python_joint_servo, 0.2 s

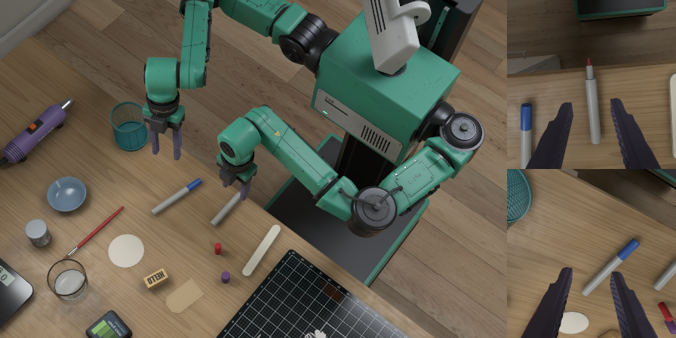R joints -7 94 19 126 101 -83 17, 420 -308 106, 19 16 -97, -35 93 8, 40. L joints 85 -5 -80 91 86 -100 95, 379 -140 70, -1 0 -100, 0 100 0, 40. Torso joints 603. Camera 964 283 1571, -38 -25 -89, -62 78 5
right.servo_j([-0.120, 1.638, 0.333, 2.201, 1.758, -1.451, 0.304])
right.gripper.move(0.040)
left.servo_j([1.491, -0.085, -1.395, 1.581, 1.495, -1.746, 1.655])
left.gripper.move(0.040)
torso.move(0.603)

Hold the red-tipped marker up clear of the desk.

right.servo_j([-0.121, 1.641, 0.333, 2.200, 1.759, -1.449, 0.305])
left.servo_j([1.474, -0.084, -1.413, 1.582, 1.477, -1.730, 1.653])
